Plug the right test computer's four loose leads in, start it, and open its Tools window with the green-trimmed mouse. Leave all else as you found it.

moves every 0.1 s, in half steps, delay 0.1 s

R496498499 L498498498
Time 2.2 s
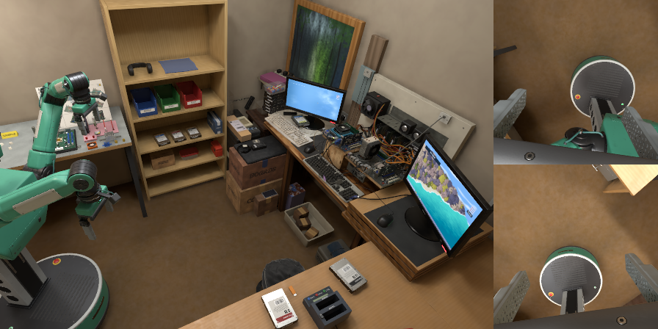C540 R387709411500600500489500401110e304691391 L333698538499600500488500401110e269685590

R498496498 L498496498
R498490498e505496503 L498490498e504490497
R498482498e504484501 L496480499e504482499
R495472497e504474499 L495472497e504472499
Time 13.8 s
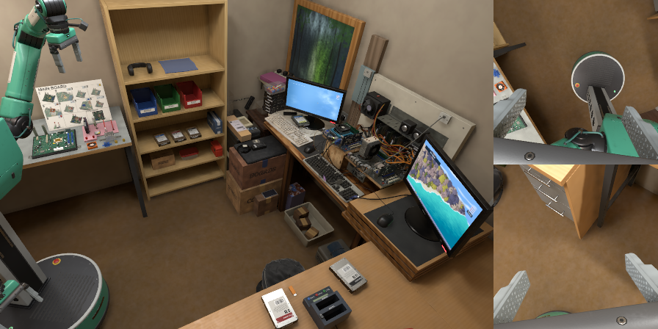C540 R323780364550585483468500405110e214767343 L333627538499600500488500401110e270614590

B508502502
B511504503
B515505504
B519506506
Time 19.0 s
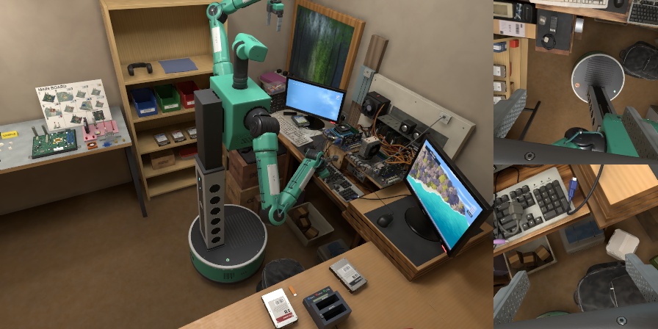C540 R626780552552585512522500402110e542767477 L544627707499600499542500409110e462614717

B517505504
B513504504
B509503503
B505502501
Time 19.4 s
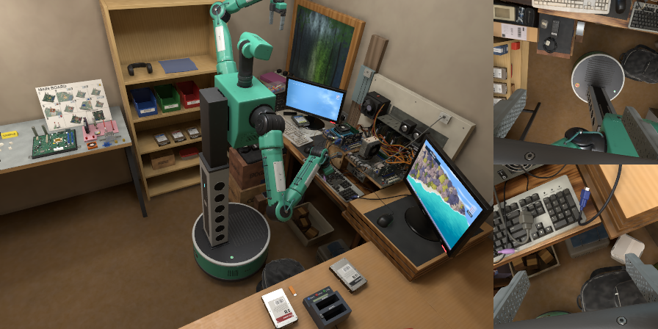C540 R632780559552585513523500403110e549767483 L548627712499600499543500410110e466614722

hold
hold
hold
hold
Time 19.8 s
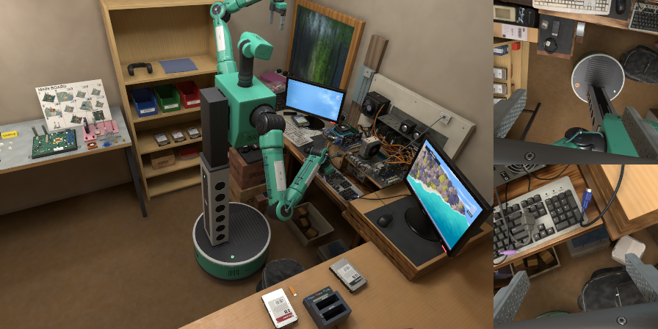C540 R632779559552585513523500403110e550767484 L548627712499600500543500410110e466614723

hold
hold
hold
hold
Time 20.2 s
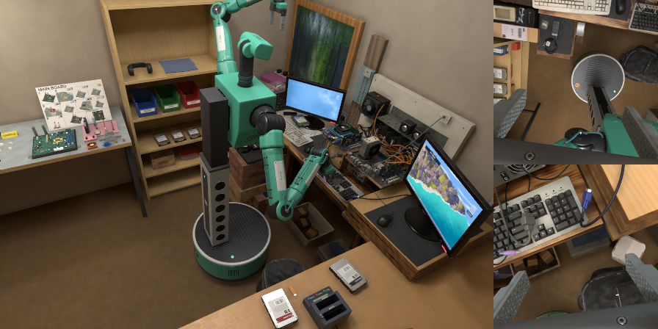C540 R632780559552585513523500403110e551767484 L549627712499600499543500410110e467614723

E494505
E473524
E442553
E414579
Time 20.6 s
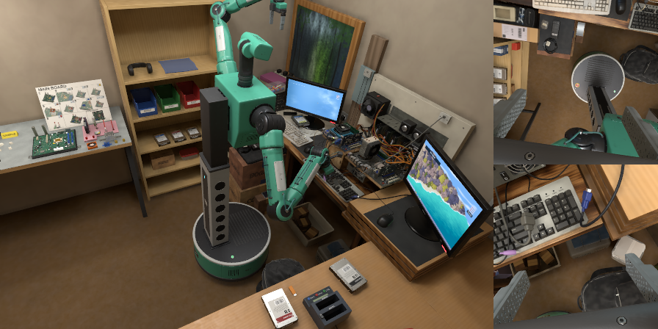C540 R632780559552585513523500403110e551767484 L548627712499600500543500410110e467614723

E401590
E411581
E440555
hold
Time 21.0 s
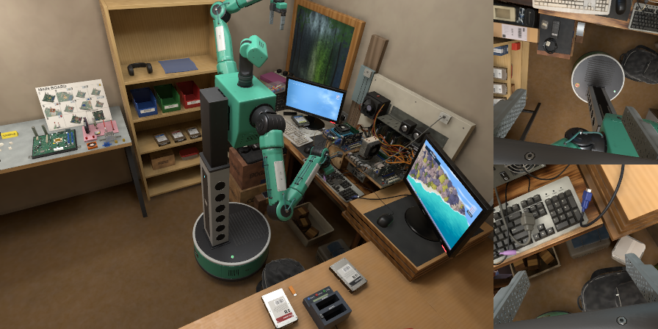C540 R632780559552585513523500403110e551767484 L548627712499600499543500410110e467614723

hold
hold
hold
hold
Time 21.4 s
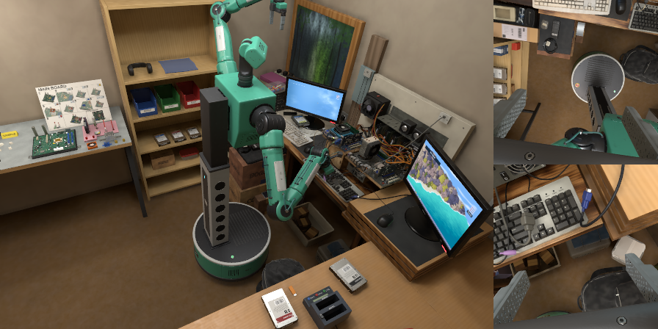C540 R632780559552585513523500403110e551767484 L548627712499600499543500410110e467614723

hold
R505508511495500494460
R515518524491500491460
R524530537486500485460
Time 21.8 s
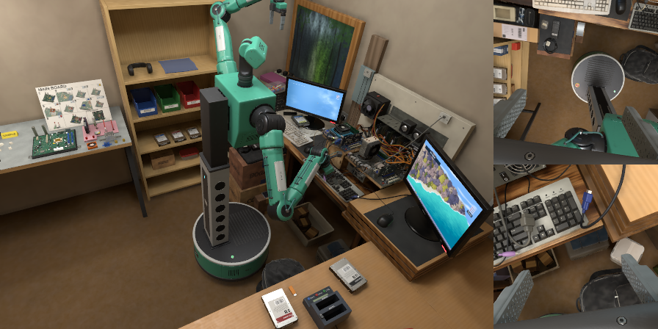C540 R633781561554584511523498403091e551767484 L548627712499600500543500410110e467614723

R530538547484498480460
R532542553481498478473
R532540555481498478500
R532540555481498478500
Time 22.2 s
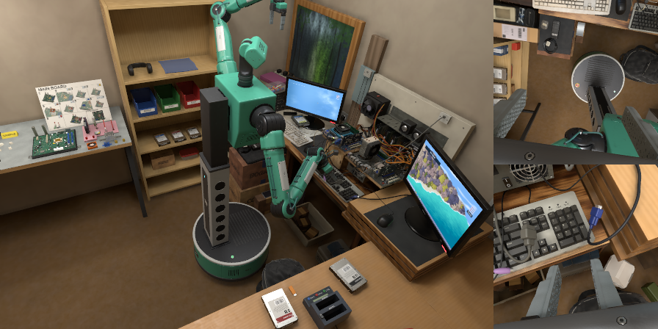C540 R640789571565576501522482404034e556773494 L548627712499600500543500410110e467614723

R532542555481498478500
R532542555481498478500
R530540555483498478500
R530538555483498478500
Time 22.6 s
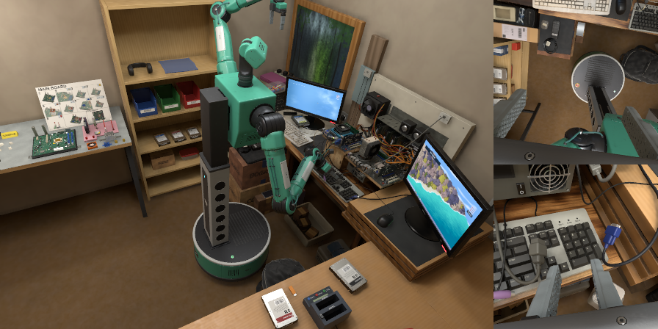C540 R647798583576564492519466408034e560780507 L548627712499600500543500410110e467614723

R532538553481498478500
R532540555481498476500e523516560
R530538553481498478500
R523530544486500483500
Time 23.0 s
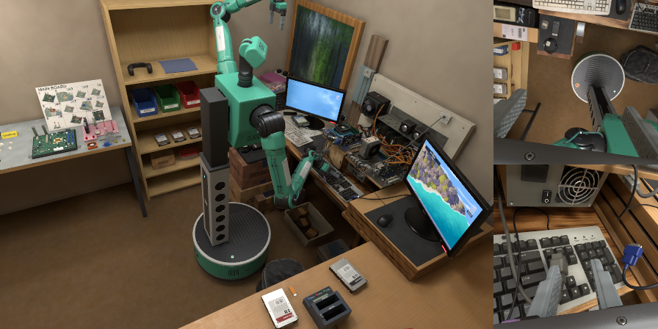C540 R654807595586549485513450414034e563784519 L548627712499600499543500410110e467614723

R516522530490500487500
R508510515
L498498496
hold
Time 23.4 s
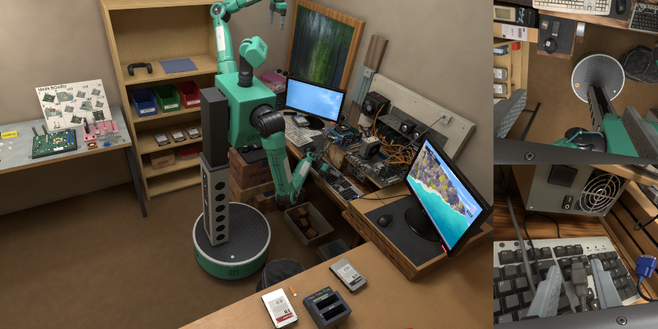C540 R658811601589541482509444418034e565786528 L548627713499600499543500410110e467614723

hold
hold
hold
R500500498
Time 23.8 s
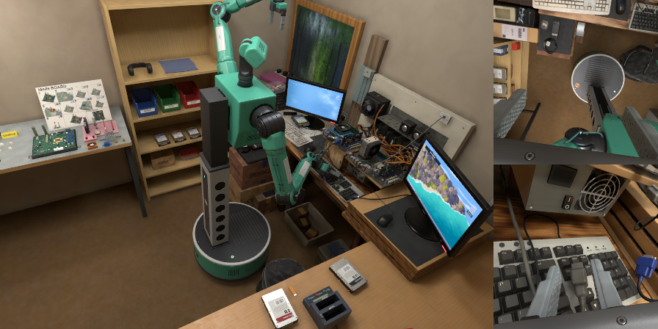C540 R658811601589542482509444417034e566786528 L548627712499600499543500410110e467614723

R500500496
R500500496
hold
hold
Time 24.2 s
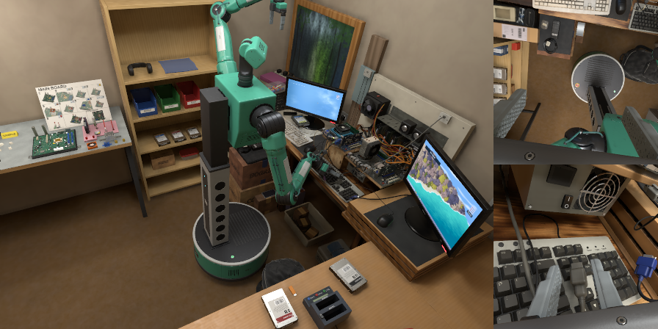C540 R658811601589542482509444417034e566786528 L548627712499600499543500410110e467614723

R500504496498500500500
R501512492496502502500
R505520487
R506524483498502502500
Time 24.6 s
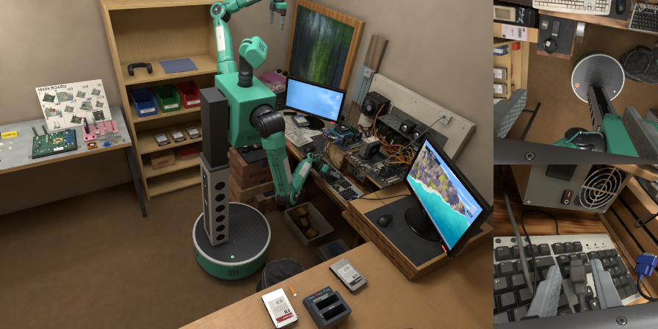C540 R658813600589542481509443418034e566786528 L548627713499600499543500410110e467614723

R506524481
R504518485
R501510490
R499506494
